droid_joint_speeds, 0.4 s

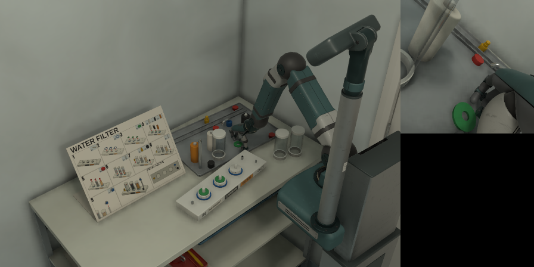R joints 5 49 111 -17 0, 611 -37 2, 0 0 -100, 100 -10 0, 31, tips 15 15 108, 16 79 109, 6 44 74. Torso joints 691. Base. Camera -696 1084 1378, 65 -46 -61, -58 -81 -1

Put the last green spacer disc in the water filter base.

[0.00, 0.00, 0.00, 0.00, 0.00, 0.77, 0.003, 0.021, -0.007, 0.005, -0.021, -0.004, 0.000, 0.000, 0.000, 0.000, 0.000, 0.000, 0.000]
